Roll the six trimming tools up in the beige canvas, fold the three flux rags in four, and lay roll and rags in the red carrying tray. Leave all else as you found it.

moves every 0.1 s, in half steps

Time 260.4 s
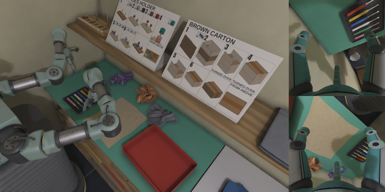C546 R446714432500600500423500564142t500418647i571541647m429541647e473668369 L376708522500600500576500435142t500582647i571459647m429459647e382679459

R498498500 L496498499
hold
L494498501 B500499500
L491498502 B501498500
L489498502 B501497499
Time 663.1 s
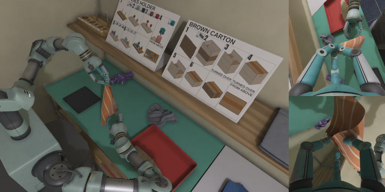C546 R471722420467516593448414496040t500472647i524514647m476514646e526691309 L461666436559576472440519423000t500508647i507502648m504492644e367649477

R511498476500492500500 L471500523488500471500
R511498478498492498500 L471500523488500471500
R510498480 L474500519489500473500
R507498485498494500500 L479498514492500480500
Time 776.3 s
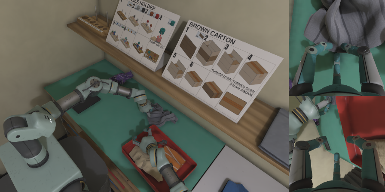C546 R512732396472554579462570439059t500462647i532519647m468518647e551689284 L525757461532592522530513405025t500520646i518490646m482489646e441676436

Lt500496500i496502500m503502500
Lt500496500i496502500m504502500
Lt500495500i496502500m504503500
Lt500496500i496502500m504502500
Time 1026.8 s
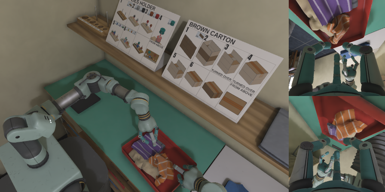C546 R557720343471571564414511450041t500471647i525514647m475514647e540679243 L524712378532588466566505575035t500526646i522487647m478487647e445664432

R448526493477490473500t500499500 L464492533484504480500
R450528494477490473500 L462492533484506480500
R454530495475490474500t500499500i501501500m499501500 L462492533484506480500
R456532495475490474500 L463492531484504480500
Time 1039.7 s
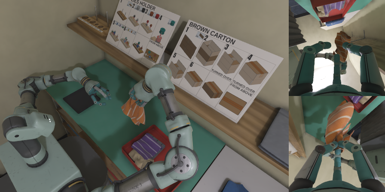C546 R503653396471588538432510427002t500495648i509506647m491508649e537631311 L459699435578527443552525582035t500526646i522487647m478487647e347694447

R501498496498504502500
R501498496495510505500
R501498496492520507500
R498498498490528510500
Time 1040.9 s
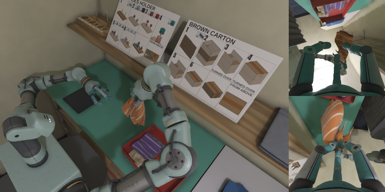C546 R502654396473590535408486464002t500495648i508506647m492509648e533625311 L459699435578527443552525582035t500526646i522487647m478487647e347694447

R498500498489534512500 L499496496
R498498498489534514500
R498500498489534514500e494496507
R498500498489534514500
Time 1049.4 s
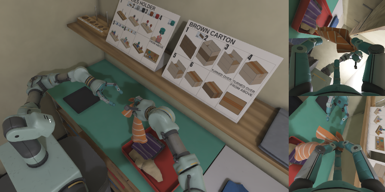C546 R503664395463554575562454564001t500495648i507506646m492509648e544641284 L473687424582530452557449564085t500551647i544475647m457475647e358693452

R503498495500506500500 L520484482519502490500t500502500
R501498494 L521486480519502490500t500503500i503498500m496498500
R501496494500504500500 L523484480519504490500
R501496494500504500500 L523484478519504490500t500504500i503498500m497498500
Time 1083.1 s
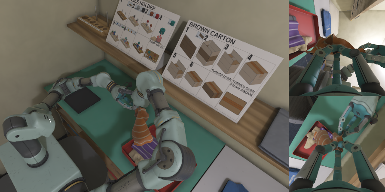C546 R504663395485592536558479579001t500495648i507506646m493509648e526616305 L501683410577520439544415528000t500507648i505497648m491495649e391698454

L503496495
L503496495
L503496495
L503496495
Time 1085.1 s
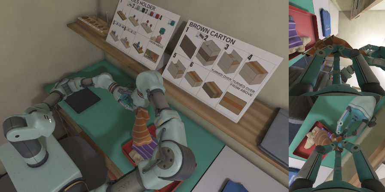C546 R504663395485592536558479579001t500495648i507506646m493509648e526616305 L504682408577520439544415528000t500507648i505497648m491495649e394698454

hold
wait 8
R501498496502500500500 L498496498504500503500
R504498493505500503500 L496494497505502505500
R507498487507498504500 L495488497510502510500
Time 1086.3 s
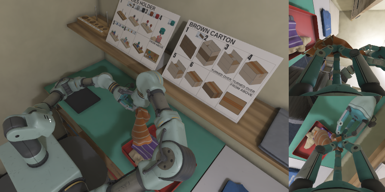C546 R504663395485592536558478579001t500495648i507506647m493509648e527616304 L504682407577521439545415528000t500507648i505497648m491495649e395696454

R510498482511498506500 L493484496511502515500
R511500478511498506500 L493482494515502517500
R511500478513498507500 L493482494515504517500
R512500480513498507500 L493480494517504518500
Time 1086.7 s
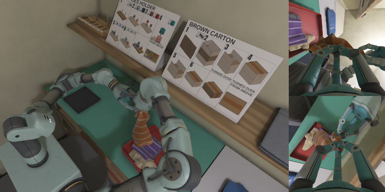C546 R505663392481589542558475578001t500495648i507506646m493509648e531619299 L502680407573532440553418521000t500506648i505497648m491495649e396689455

R512500482513498507500e521522468 L493480494516504520500
R512502482513498507500 L493480494516502520500
R510502482513498507500 L493480494514502519500
R510502482513498507500 L491480492515502517500
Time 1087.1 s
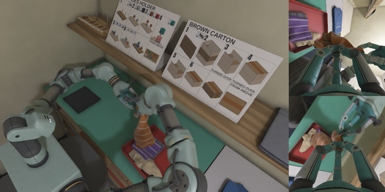C546 R507664390478585548558472577001t500495648i507506646m493509648e534623293 L501678407568545442562422513000t500506648i505497648m491494649e399680455

R510504482511498506500 L491478492515504517500
R512504484511498506500 L491478492515504517500
R510504484511498506500 L493478492517504518500
R509504486513498507500 L494478491516502520500
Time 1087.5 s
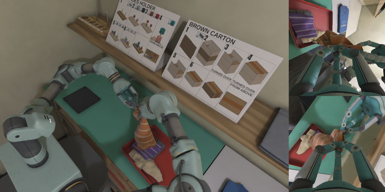C546 R509665387474581553558469575001t500495648i507506646m493509648e537627287 L500675406562556445569428505000t500506648i505497648m491494649e402671455

R509504486513498507500 L494478491517502518500
R509504486513498507500 L494478489514502519500
R509504488513498507500 L494476489515502517500
R507506487513498507500 L494476489515504517500
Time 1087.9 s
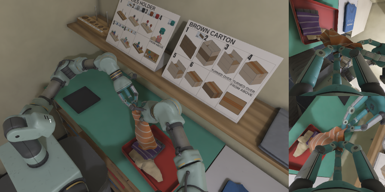C546 R511666385470576558558466574001t500495648i507506646m493509648e540633282 L499672405555567450577436498000t500506648i505497648m491494649e406662453

R508506489513498507500 L494476489515504517500
R508506489513498507500 L494478489516504520500
R506508489513498507500 L494476489516502520500
R506506491513498507500 L495476487517502518500
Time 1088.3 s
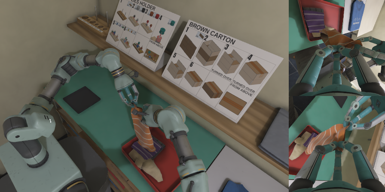C546 R512667384467571563559463572001t500495648i507506646m493509648e543638278 L499670403548575454582443492000t500507648i505497648m491495649e410652449

R506508491513498507500 L495476485515502517500
R506506493513498507500 L497478485515504517500
R506506493511498506500 L497478485515504517500
R503504495511500506500 L497480487513502515500
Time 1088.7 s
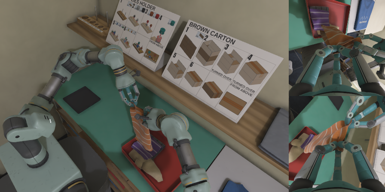C546 R514668383464564568560460570001t500495648i507506646m493509648e544643274 L498666401538584461588454486000t500507648i505497648m491495649e414644445

R501504494 L496482489510502512500
R499502496505500503500 L495488493507500508500
hold
hold
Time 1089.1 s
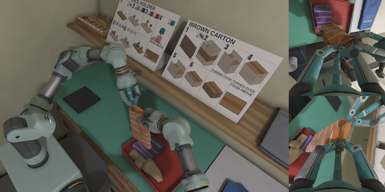C546 R514669382462561570560459568001t500495648i507506646m493509648e545646273 L498664400533588465590459483000t500507648i505497648m491495649e417639441

hold
hold
hold
hold
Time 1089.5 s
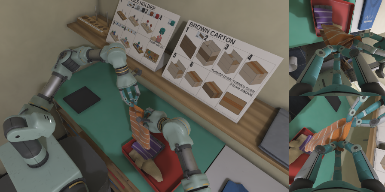C546 R514669382462560570560459568001t500495648i507506646m493509648e545646272 L498664400533588465590460483000t500507648i505497648m491495649e417639441

hold
R496496501 L494498501
hold
hold
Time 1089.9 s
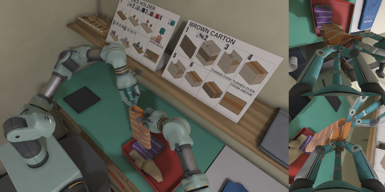C546 R514669382462560570560459568001t500495648i507506646m493509648e545646273 L498664400533588465590460483000t500507648i505497648m491495649e417639441

hold
R496498499
hold
hold
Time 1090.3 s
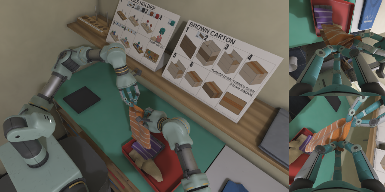C546 R514669383462560570560459568001t500495648i507506646m493509648e545646273 L498664400533588465590460483000t500507648i505497648m491495649e417639442

hold
hold
hold
R500498490 L500500492
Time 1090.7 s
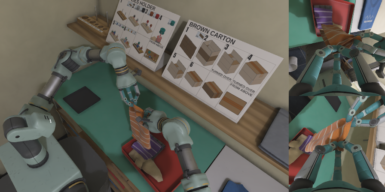C546 R514669383462560570560459568001t500495648i507506646m493509648e545646273 L498664400533588465590460483000t500507648i505497648m491495649e417639442

R504500480 L502502480
R507504465 L507506465
R512506453 L510508453
R513510446 L513510446
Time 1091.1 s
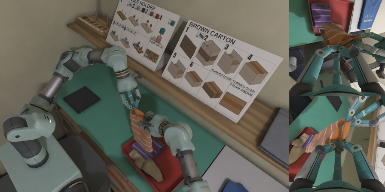C546 R516670377462560570560459568001t500495648i507506646m493509648e545648268 L499666395533588465590460483000t500507648i505497648m491495649e419639441

R514510442 L512512443
R512512443 L512512443
R512512443 L510514443
R509512445 L510514443
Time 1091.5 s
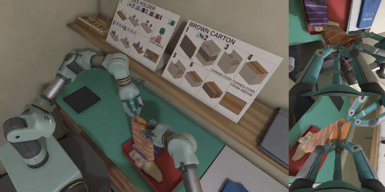C546 R518672368462560570560459568001t500495648i507506646m493509648e544653259 L502668385533588465590460483000t500507648i505497648m491495649e424640438

R509512445 L509516445
R509514445 L509516445
R510514443 L508518444
R508516442 L508516444
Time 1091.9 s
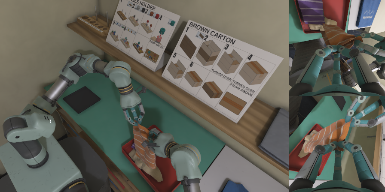C546 R520675359462560570560459568001t500495648i507506646m493509648e542658251 L504671376533588465590460483000t500507648i505497648m491495649e429640436

R506516442 L506518442
R504516440 L504516440
R504514440 L502518439
R503516437 L501518439
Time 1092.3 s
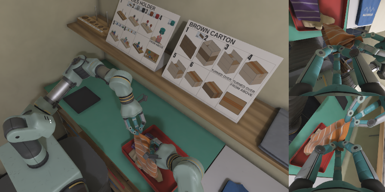C546 R522678349462560570560459568001t500495648i507506646m493509648e538664242 L505675366533588465590460483000t500507648i505497648m491495649e434641432

R502518439 L501518439
R502520441 L502522441
R503522446 L503524446
R504526452 L504528452
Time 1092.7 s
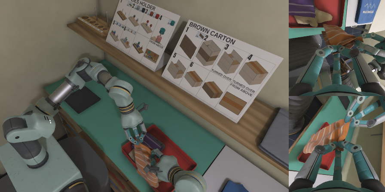C546 R522682339462560570560459568001t500495648i507506646m493509648e534670234 L506679357533588465590460483000t500507648i505497648m491495649e439641428

R507528458 L505530458
R507536467 L507538467
R509542475 L509542475
R514540493 L514538491505500497500
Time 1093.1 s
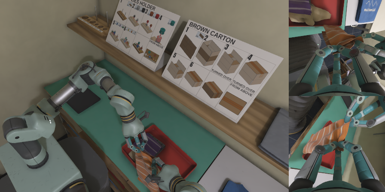C546 R524688334462560570560459568001t500495648i507506646m493509648e530675229 L508685352533588465590460483000t500507648i505497648m491495649e444644426

R523530509 L521528508510498492500
R533518529 L529518527513496488500
R540512541 L537514540515496487500
R542512545499500496500 L540512545
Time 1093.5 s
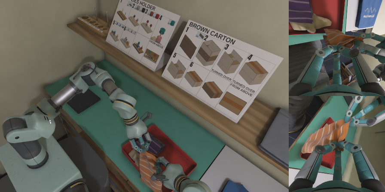C546 R530692338462560570560459569001t500495648i507506646m493509648e532674231 L513689356539588472588456482000t500507648i505497648m491495649e445645425

R542512545501500494500 L542512545
R540512541502500490500e524478540 L540512543
R538512541502500488500e523476537 L538512541
R539512539502500488500 L537514538
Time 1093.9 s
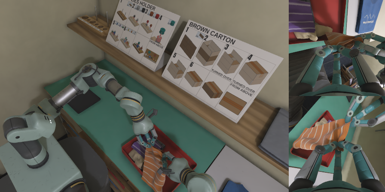C546 R537694345464562570558456569001t500495648i507506646m493509648e536671237 L521691363540588473587455481000t500507648i505497648m491495649e445647426

R537514538502500490500 L537514538503498496500
R539516539 L537516538510496492500
R539518539 L535518538515494487500
R537518538500500498500 L533520536520494484500
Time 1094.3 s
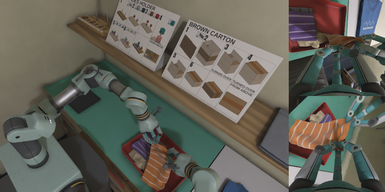C546 R544698352466562570556454568001t500495648i507506646m493509648e540668243 L527694369544587479586452481000t500507648i505497648m491495649e446649425

R535520538 L534522534522492482500
R535522536501500496500 L533524536517494485500
R535524536501498494500 L533524536
R533526536502496488500 L533528536
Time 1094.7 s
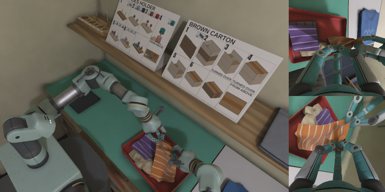C546 R550702358466563570555452569001t500495648i507506646m493509648e543667250 L534699375551585487583448479000t500506648i505497648m491495649e447650425

R531526535501494484500 L531528535502500498500
R526524530502494482500 L526526530
R520520523501496484500 L520520523
R510512512502498488500 L510512512
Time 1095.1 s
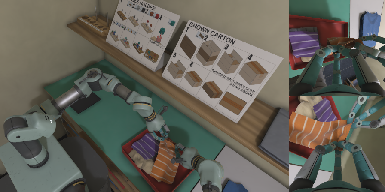C546 R555706363470565570548447570001t500495648i507506646m493509648e545668256 L539703380551585488583448479000t500506648i505497648m491495649e449654425

R503504505 L503504505
hold
hold
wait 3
R496492499 L496492501
